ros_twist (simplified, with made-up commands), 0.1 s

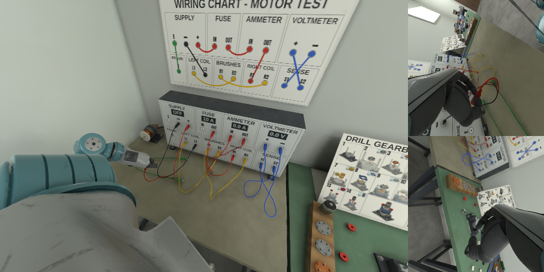R 376 -371 162, 30 -26 -92, 66 75 0, 11, tips 18 28 106, 17 66 108, 6 43 74. L 216 506 140, 39 33 -86, -63 78 1, 1, tips 18 -35 106, 19 -58 107, 7 -45 63. Base. Head 46 40. Camera 97 60 633, 53 55 -65, 72 -70 0

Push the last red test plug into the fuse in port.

right_twist: {linear: {x: 0.000, y: 0.000, z: 0.000}, angular: {x: 0.00, y: 0.00, z: 0.00}}
right_gripper: {position: 0.011}
right_thumb: {thumb_x: 0.000, thumb_y: 0.000, thumb_z: 0.000}
right_index: {index_x: 0.000, index_y: 0.000, index_z: 0.000}
right_middle: {middle_x: 0.000, middle_y: 0.000, middle_z: 0.000}
left_twist: {linear: {x: 0.160, y: -0.194, z: 0.088}, angular: {x: 0.00, y: 0.00, z: -0.49}}
left_gripper: {position: 0.000}
left_thumb: {thumb_x: 0.000, thumb_y: 0.000, thumb_z: 0.000}
left_index: {index_x: 0.000, index_y: 0.000, index_z: 0.000}
left_middle: {middle_x: 0.000, middle_y: 0.000, middle_z: 0.000}
cmd_vel: {linear: {x: 0.000, y: 0.000}, angular: {z: 0.00}}
head: {pan: 0.00, tilt: 0.00}
